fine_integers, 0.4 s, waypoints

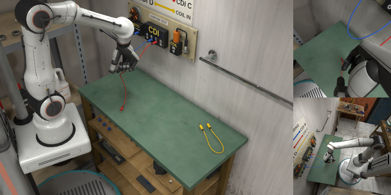R 423 210 195, -47 -8 -88, 72 55 -43, 10, tips 24 44 155, 25 89 157, 9 62 106, -14 57 94, -31 55 85. Base. Camera 67 -999 1049, 31 71 -63, 91 -41 -2
42330,21016,19510,-12722,-24030,4117,1027,2426,4402,15484,2503,8940,15672,929,6177,10566,-1378,5685,9368,-3053,5539,8475,0,0,0

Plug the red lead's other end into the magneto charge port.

42465,19780,15984,-6428,-26988,4118,1026,2429,4383,15487,2418,8923,15664,924,6178,10577,-1384,5667,9329,-3030,5540,8488,1,-2,0
